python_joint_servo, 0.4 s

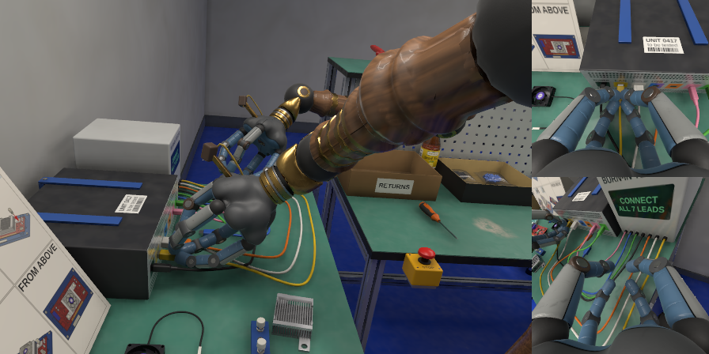R joints 98 43 -90 101 85 -57 109, 671 -433 60, 63 54 -56, -18 -59 -78, 36, tips 0 -28 179, 28 0 179, 0 27 179, -27 0 179. L joints 7 85 -122 94 -154 69 69, 778 -111 58, 77 -6 -64, 40 -73 55, 8, tips 0 12 178, 12 0 177, 0 -15 180, -15 -1 179. Torso joints 341. Camera 745 492 454, -15 -91 -39, -99 13 8
right.servo_j([1.707, 0.756, -1.566, 1.756, 1.477, -1.001, 1.911])
right.gripper.move(0.036)
right.move_thumb(0.000, -0.028, 0.179)
right.move_index(0.028, 0.000, 0.179)
right.move_middle(0.000, 0.027, 0.179)
right.move_ring(-0.027, 0.000, 0.179)
left.servo_j([0.116, 1.486, -2.127, 1.643, -2.692, 1.198, 1.204])
left.gripper.move(0.008)
left.move_thumb(0.000, 0.012, 0.178)
left.move_index(0.012, 0.000, 0.177)
left.move_middle(0.000, -0.015, 0.180)
left.move_ring(-0.015, -0.001, 0.179)
torso.move(0.341)

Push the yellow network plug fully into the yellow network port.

right.servo_j([1.704, 0.756, -1.565, 1.753, 1.478, -1.001, 1.910])
right.move_middle(0.000, 0.028, 0.179)
right.move_ring(-0.028, 0.000, 0.179)
left.servo_j([0.110, 1.483, -2.133, 1.611, -2.716, 1.190, 1.201])
left.gripper.move(0.000)
left.move_thumb(0.000, 0.012, 0.177)
left.move_index(0.009, 0.000, 0.176)
left.move_middle(0.000, -0.009, 0.176)
left.move_ring(-0.009, 0.000, 0.176)
